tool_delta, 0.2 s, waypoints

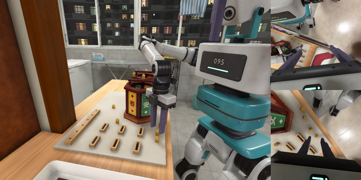R 99 354 505, 0 100 1, 54 1 -84, 44. L 229 -13 322, 0 100 0, 30 0 -95, 128. Base. Camera 442, 0 34 94, 100 -1 0

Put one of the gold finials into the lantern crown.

R500501518500500497500 L500499500 B499500500
